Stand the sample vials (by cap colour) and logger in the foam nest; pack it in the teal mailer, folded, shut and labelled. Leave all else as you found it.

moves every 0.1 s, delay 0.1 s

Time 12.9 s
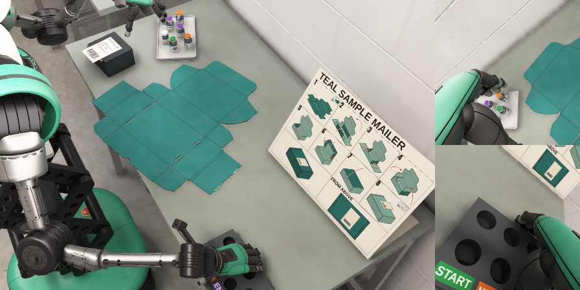C553 R507780364499600499587501549096t515466609i521619616m504614621r487614617l472608600e405737360 L448719527500600499413500451096t515512623i521394624m504394625r487393622l472396602e370730541

Rt500499499i500509493m500511492r500509494l500510492
Rt500498499m500511491r500511491l498512489
Rt500498499m500510492r500508493l497513487
Ri500502499r500507494
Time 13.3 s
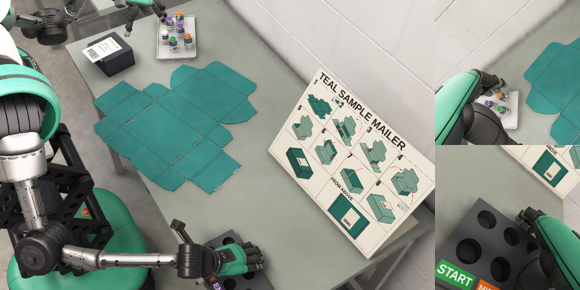C553 R506779363499600500587501549096t515465607i521628608m504625613r487624610l472616593e404737359 L448719527500600499413500451096t515512623i521394624m504394625r487393622l472396602e370730541

Rt500502502i500497502m500496503r500497503l501495505
Rt500505505i500495505r500496504l501495505
Rt500505505i500495505r500495504l501495505
Rt500505504i500495504m500495504r500495504l500495505
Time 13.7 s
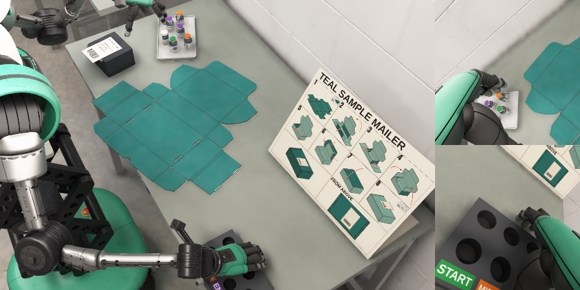C553 R506779363499600500587501549096t515466609i521626610m504625613r487626609l471618592e405737359 L448719527500600499413500451096t515512623i521394624m504394625r487393622l472396602e371730541

Rt500504502i500493505m500496504r500495504l500495504
Rt500503502i500493505m500495504r500495504l500495504
Rt500503502i500494504m500495504r500495504l500496503
Ri500496503m500494504r500495504l500495504
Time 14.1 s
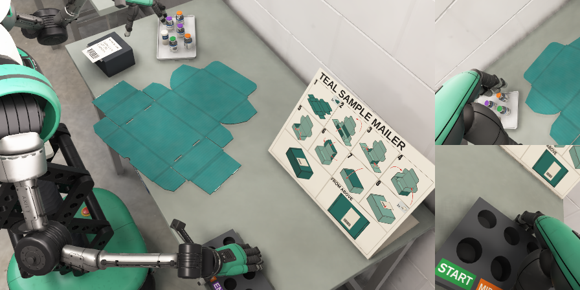C553 R506779363499600500587501549096t515471613i521619616m504620617r487620613l472611597e405737359 L448719527500600499413500451096t515512623i521394624m504394625r487393622l472396602e370730541

Rt500502501i500499500m500494503r500494504
Rt500497498m500494503r500494504l500494504
Rt500502501i500496502m500499500r500494503l500499500
Rt499506503i500495503r500498501
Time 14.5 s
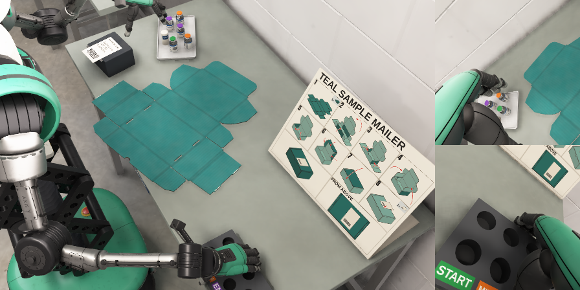C553 R506779363499600500587501549096t516473614i521617618m504614621r487614618l472605602e405737359 L448719527500600499413500451096t515512623i521394624m504394625r487393622l472396602e370730541

Rt499512505i500493503m500500499r500498501l500503498
Rt499511505i500493503m500498501r500497501
Rt499507502i500492503m500496501r500495501l499502499
Rt498505501m500495501r500494502
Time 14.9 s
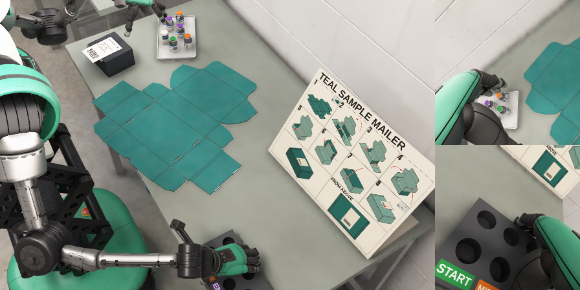C553 R506779363499600499587501549096t516478617i521616618m504615621r487614618l472605602e404737359 L448719527501600499413500451096t515512623i521394624m504394625r487393622l472396602e370730541

Ri500491504r500495501
Rt497503501r501496501
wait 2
Lr500502500
Li501500500m501500500r500520501l501508504
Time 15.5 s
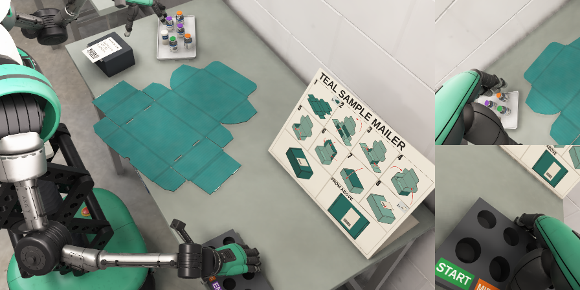C553 R506779363499600500587501549096t516479618i521616618m504614621r488614618l472606601e405737359 L448719527500600499413500451096t515512623i521394624m504394625r487393622l472396602e370730541

Li502500500r501552487l503537506
Rt496503501r500497501 Li502500500m502500500r502561457l507561486
Lr502539448l506551460
Lr502512463l504524457
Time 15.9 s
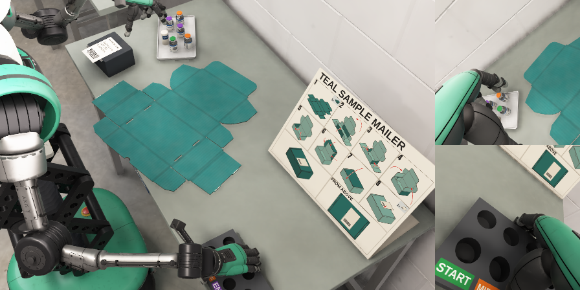C553 R506779363499600500587501549096t516478617i521616619m504614621r487614618l472606601e405737359 L448719527500600499413500451096t515512623i523395624m506394625r489456592l477450598e370730541

Rt496502501i500490504 Lr501501489l500503476
Lr500500498l500500492
R500498499 L501502503t500498501i500506501m500503500r500500497l500500495
R500484499 L506510519500502500500t500492501i500511501m500508500
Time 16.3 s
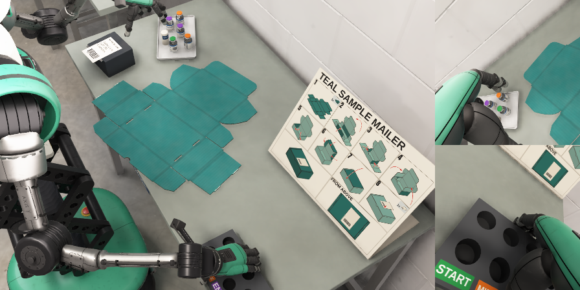C553 R506779364499600500587501548096t515476617i521615619m504613621r487614618l472606601e405737359 L448719527501600499413500451096t515512623i523395624m506394625r490460569l479461563e370730541

R500468501 L511519537500504500500t500489501i501514500m500512500
R499462505t499504501i500492503m501496501 L513525547500505500500t500487501i501512500m500512500
R497466510500499500500 L512526548500505500500t500488500i500512500m500512500
R495476523500498500500 L513525548501505500500t500488500i500513500m500512500
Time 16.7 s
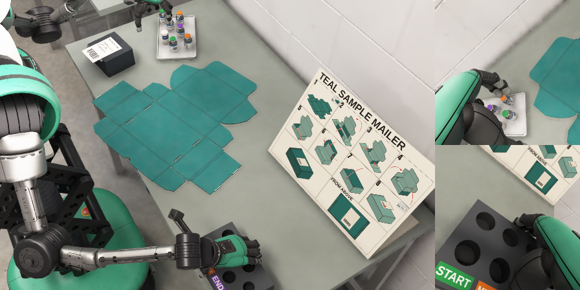C553 R506767365499600499587501549096t514477617i521615619m504613621r488614618l472606601e405736357 L453728542500600499410499456074t515499625i524412625m506408625r490460566l478461560e365731544

R493487536500498500500 L513525547501505500500t500488500i500512500m500512500
R490495546500497500500 L514525547501505499500t500489500i500506500m500512500
R489498552500497500500 L513526547501505499500t500490500i500505500m500510500
R489499554500497500500 L510528539501504499500t500497500m500505500
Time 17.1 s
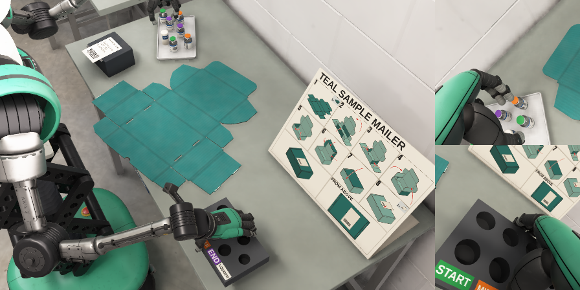C553 R503762381500600499585501552096t515477617i521615619m504613621r488614618l472606601e404736358 L459738562499600500407499463045t515484625i524425625m506423625r490460566l478461560e361729548

R489499554501497500500 L507530528500503499500t500497500i500503500m500503500
R488499553501497500500 L504532515
R488500553500497501500 L501532505t500489498i499506499m500506498r500499498l501499498
R489500553500497501500e508508515 L499525500501500500500t500498500i500501500m500501500r500499500l500500499
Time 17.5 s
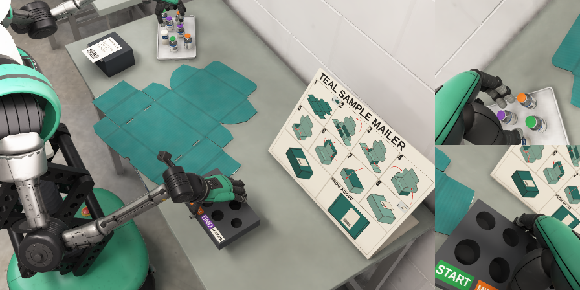C553 R498762404500600499583501555096t515477617i521615619m504613621r488614618l472606601e404739362 L462752572500600499406500467037t515480625i524428625m506428625r490460566l478461560e360729548

R489499554501497500500t499503500i499491503r500496501 L499514500i500499500m500499500
R489499554501497500500 L500506500m500497501r500500501l500500501
R488500553500496500500
R489499553500496500500m500495502r501497501 Li500499500
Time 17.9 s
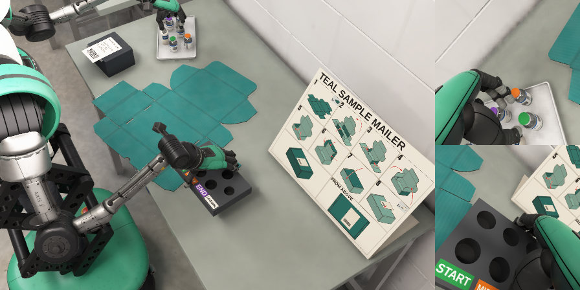C553 R494762427499600499581502559096t517478617i521615619m504614621r487614618l472606601e409742369 L461757572500600500406500466035t515478625i524429625m506428625r490459566l478461560e359731547

R489499554501497500500
R489500553501497500500e512508529
R488500553501497500500
R488499554500497500500
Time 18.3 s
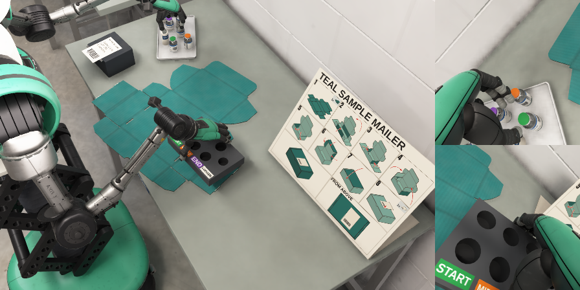C553 R489762450499600499578501563096t517478617i521615619m504614621r488614618l472606601e415745379 L462757572500600500406500466035t515478625i524428625m506428625r490459566l479461560e359731547

R488499554500497500500
R489499553501497499500
R489499553501497499500
R488499554500497500500e514497533
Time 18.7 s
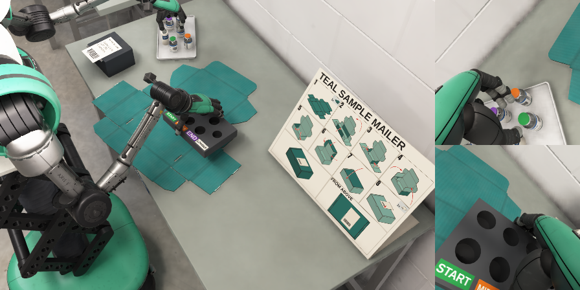C553 R484762473499600499575501566096t517478617i521615619m504614621r488614618l472606601e420747393 L462757572500600500406500466035t515478625i524428625m506428625r490459566l479461560e359731547

R488499554500497500500e520493529
R488499553501497500500t496502501i500491504e526488524
R488499553501496500500e530484522
R489499553501496500500e531480525
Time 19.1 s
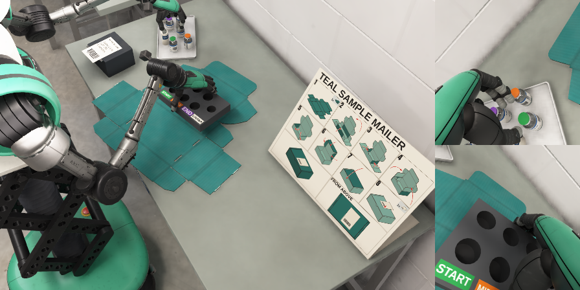C553 R479762496499600498572502569096t516478617i521615619m504614622r488614618l472606601e429744406 L462757572500600500406500466035t515478625i524428625m506428625r490459566l479461560e359731547

R489500553501497500500e529477528
R488500553501497501500e525475532
R489502550e513479535
R491509541501498500500
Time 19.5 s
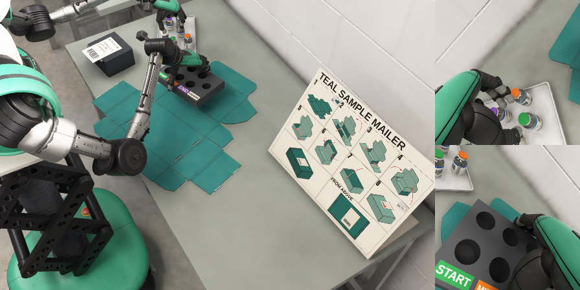C553 R475762518499600498569502573096t515478617i521615619m504614622r488614618l472606601e441735419 L462757572500600500406500466035t515478625i524428625m506428625r490459566l479461560e359731547

R493518529
R497526514501499500500
R500531504
R500528499
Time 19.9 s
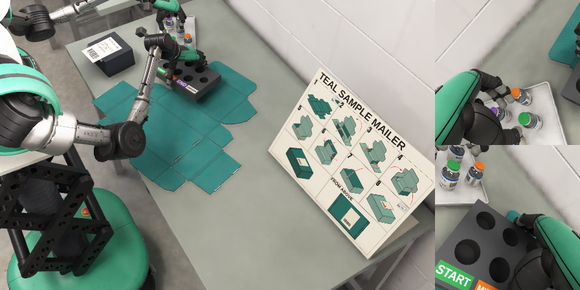C553 R473771529499600498567502574096t515478617i521615619m504614622r488614618l472606601e440731429 L461757572500600500406500466035t515478625i524428625m506428625r490459566l479461560e359731547

R500519499t499503501i500490504m500495501
R500509499
R500503500
hold
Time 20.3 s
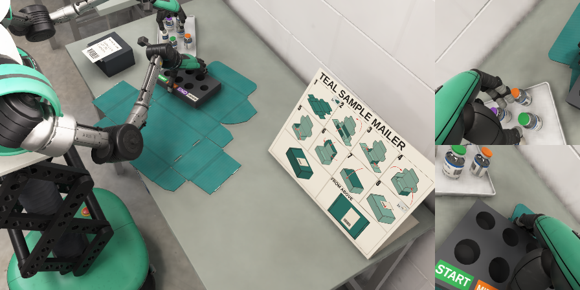C553 R473778529499600498567502574096t516477617i522615619m504613622r488614618l472606601e438733428 L462757572500600500406500466035t515478625i524428625m506428625r490459566l479461560e359731547

hold
R500501500 L501512500
R500502500 L501524500
R500502500 L501527500
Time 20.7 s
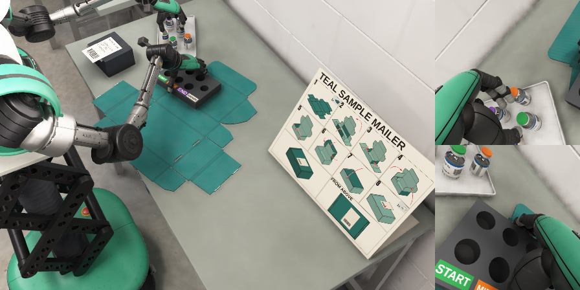C553 R473778529499600499567501574096t516477617i521615619m504613622r488614618l472606601e438733428 L462760572500600500406500466035t515478625i524428625m506428625r490459566l479461560e358731546

L500521500
L500512500
hold
hold
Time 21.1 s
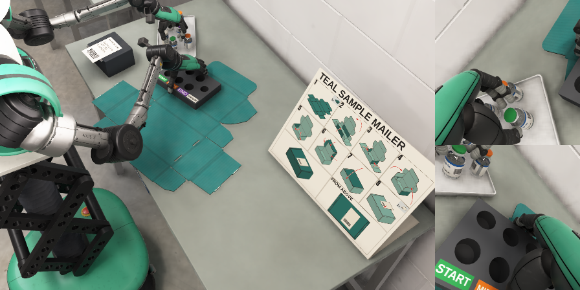C553 R473778529499600499567501574096t516477617i521615619m504613622r488614618l472606601e438733428 L462768572500600500406500466035t515478625i524428625m506428625r490459566l479461560e358733544

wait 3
L500499501
hold
hold
Rm501496501r499496502
hold
Rt502502501i499493503m500497501r500497501 Lt500496500i500502500m500503500
Rt498501500i500498501m500499500r500499500 Lt500494500i500504500m500505500
Rt499500500i500501500m500501500r500501499 Li500504500m500505500
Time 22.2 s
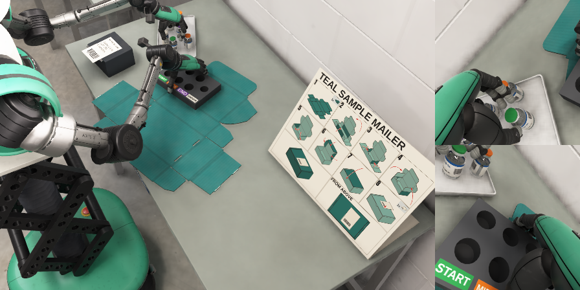C553 R473779529500600499567501574096t517477617i521615619m504614622r488613618l472606601e438733428 L462768572500600500406500466032t515476625i524429625m506429625r490459566l479461560e358733544

Rt499499499i500501499m500501499r500502499l500502499 Lt500495500i500504500m500505500
Rt500498498i500501499m500502498r500502499l500503498 Lt500495500i500504500m500505500
Rt499497498i500501499m500502498r500502498l500503497 Li500504500m500505500
R500500500t497495497i500505496m500507495r500507495l500507495 Lt500495500i500504500m500505500
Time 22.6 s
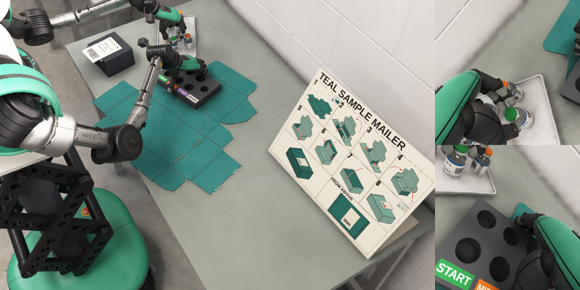C553 R473779529499600499567501574096t517475616i521618617m504616620r488616617l472608600e438733428 L462768572500600500406500466020t515470625i524434625m506436625r490459566l479461560e358733544

Rt497490491i500510491m500511491r500510492l499511490 Lt500498500i500504500m500501500
Rt500491491i500511490m500510491r500512490l498515486 Lt500500499i500504500
Rt501495494i500507494m500508493r500508493 Lt500496499i500501500m500503499
Lt500491497i499502499m500505498r500500498l500500498
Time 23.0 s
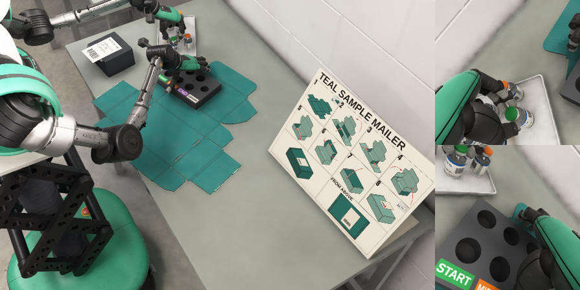C553 R473779529499600499567502574096t515464607i521629608m504627610r488628607l471620589e438733428 L462768572500600500406500466017t515470625i524438626m506438626r490459566l479461560e358733544

Rl499503496 Lt500491498r500500497l501500497
Rr500501499 Lt500491498
Li500503499m500506498r500500497l501499497
Li500504499r500500497
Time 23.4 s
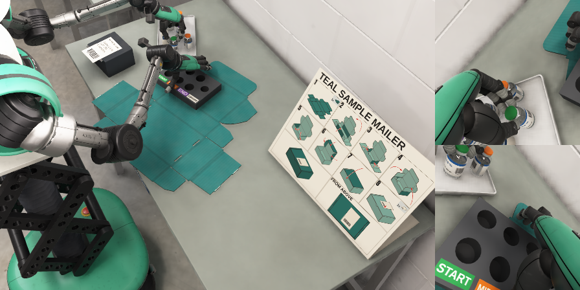C553 R473779529499600499567502574096t515464606i521630607m504630608r488631604l470623586e438733428 L462768572500600500406500466015t515468624i523437625m506438626r490459563l479461557e358733544

Lt501491498l500500498
R500497500 Lr500500497l500500498
R499487500 Lm500506497l500500498
R500475499 Lr500500497l500499498
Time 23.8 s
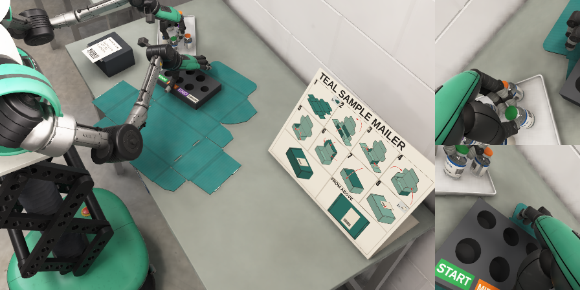C553 R473778529499600499567502574096t515464606i521630607m504630608r487631604l470623586e438733428 L462768572500600500406500466015t516467625i524437625m506438626r491460560l479460554e358733544

R501467496 Lm500507497r499499498l500499498
R501465490 Lt500490497r499499498
R502473477500501500500 Ll500499499
R504482464500502500500e513503468 Li499504499r500499499l500499499
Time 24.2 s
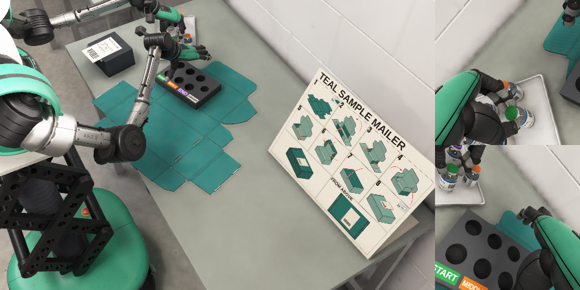C553 R473764526500600499567501574096t515464606i521630607m504630608r488631604l470623586e440732427 L462768572500600500406500466015t516467625i524437625m506438626r490459557l478459552e358733544

R506489454500503500500e513503459
R507492449500503501500 Lt501489497r500498499
R507494448499503501500
R506495448499503500500 Li499505499m499508497
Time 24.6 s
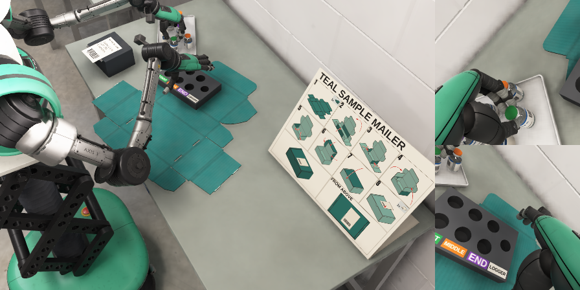C553 R476760506500600500571500571096t515464606i521630607m504630608r488631604l470623586e444734411 L462768572500600500406500466015t516467624i524437625m506438626r490457556l478458551e358733544

R506494448499503500500 L499500500
R506494448499503501500 Li499505498
R507494447499503501500
R507494447500503500500
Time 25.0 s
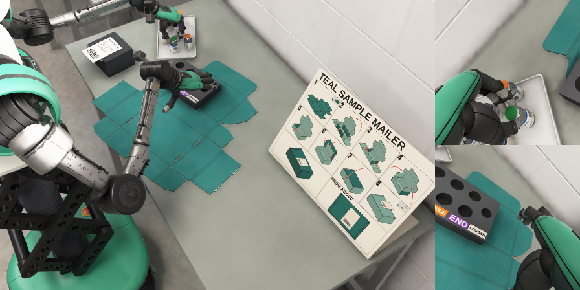C553 R478757484500600499574500568096t515464606i521630607m504630608r488631604l470623586e443734391 L462768572500600500406500466015t516467625i524437625m506438626r490457556l478458551e358733544

R506494448500503500500e495483449
R505494452e494480453
R504496469499501501500e496486471
hold
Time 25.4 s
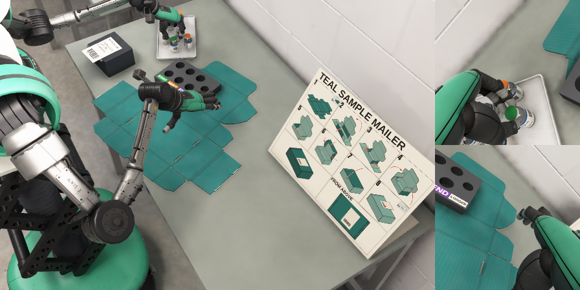C553 R480754464500600500576500565096t515464606i521630607m504630608r488631604l470623586e440728370 L462768572500600500406500466015t516467624i524437625m506438626r490457556l478458551e358733544

hold
Lt500493498m501500500
hold
R500500499
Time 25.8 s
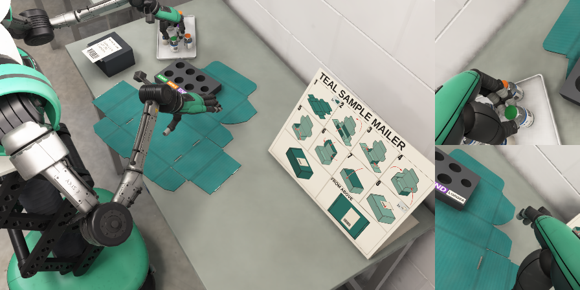C553 R480754463499600499576501565096t515464606i521630607m504630608r488631604l470623586e440727368 L462768572500600500406500466013t515467624i524437625m506441625r490457556l478458551e358733544

Lt501493498
R501500499
R500500499
R500500499
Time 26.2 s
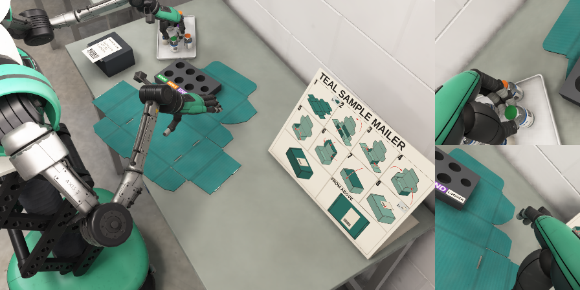C553 R481754463499600499576501565096t515464606i521630607m504630608r488631604l470623586e440727368 L462768572500600500406500466013t515467624i524437625m506441625r490457556l478458551e358733544

hold
hold
R500500500 L500480500
L500461500
L501452498
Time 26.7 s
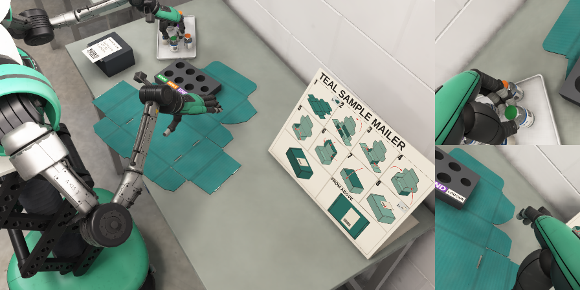C553 R481754462499600499576501565096t515464606i521630607m504630608r488631604l470623586e440727367 L462765572500600500406500466013t515467624i524437625m506441625r490457556l478458551e358733545

L502457493t502491498m500503499
L507471479t502492498m500502499
L511487463t502493498
L514497452t502492498
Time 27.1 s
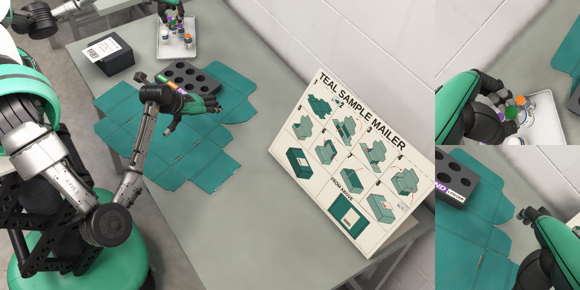C553 R481754462499600499576501565096t515464606i521630607m504630608r488631604l470623586e440727367 L463748568500600500406500466013t516466624i524437625m506441625r490457556l478458551e361729547

L514500450t502491497
L513505456t501490497i499507498m499502499
L510511465t501489497m499503499
L505521480t501492497m500502499
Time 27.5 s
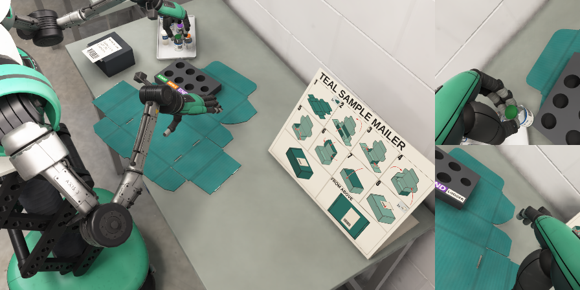C553 R481754462499600499576501565096t515464606i521630607m504630608r488631604l470623586e440727367 L468748548500600500406500466013t516466624i524436625m506441625r490457556l478458551e367732541

L502527493t501494498i499506499m500501500
L500520500
hold
L499500500
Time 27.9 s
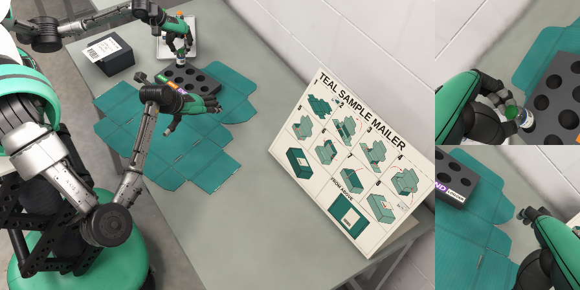C553 R481754462499600499576501565096t515464606i521630607m504630608r488631604l470623586e440727367 L470757543499600500406499466013t516467624i524437626m506441625r490457556l478458551e366735538

hold
hold
L499501502
L498502504
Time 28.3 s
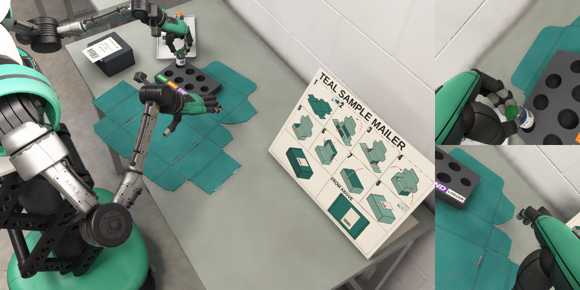C553 R481754462499600499576501565096t515464606i521630607m504630608r488631604l470623586e440727367 L470757543500600500406500466013t516467624i524437626m506441625r490457556l478458551e366735538

L498503504
L498503504
L498503503
L499504502
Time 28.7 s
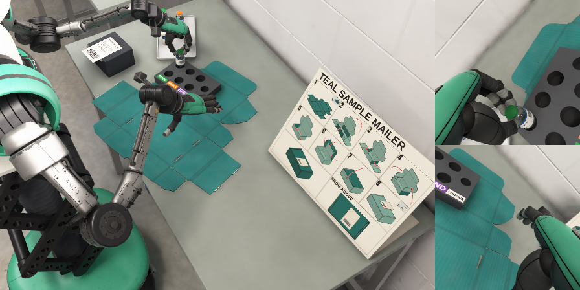C553 R481754462499600499576501565096t515464606i521630607m504630608r488631604l470623586e440727367 L469758545500600500406500466013t516467624i524437626m506441625r490457556l478458551e365735538

L499505501
L500505500
L500505500
L500505499
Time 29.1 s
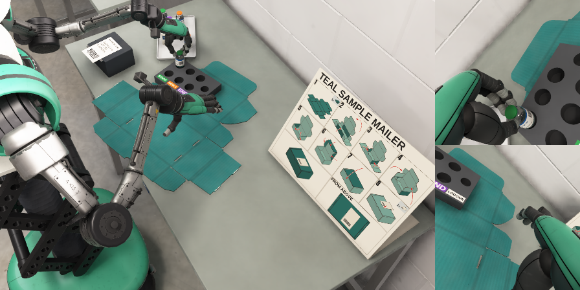C553 R481754462499600499576501565096t515464606i521630607m504630608r488631604l470623586e440727367 L469761545500600500406500466013t516467624i524437626m506441625r490457556l478458551e364736538

L500505500
L500505500
L500505500
L499505499
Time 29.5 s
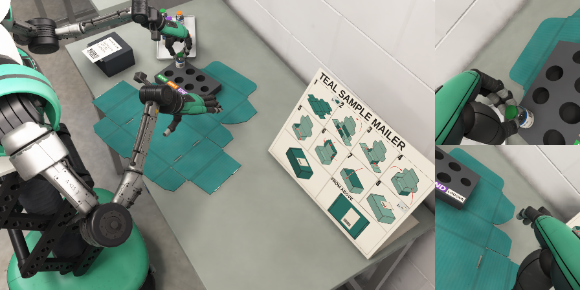C553 R481754462499600499576501565096t515464606i521630607m504630608r488631604l470623586e440727367 L469763545500600500406500466013t516467624i524437626m506441625r490457556l478458551e363736538

L499505500
L500505500
L500505500
L500504500
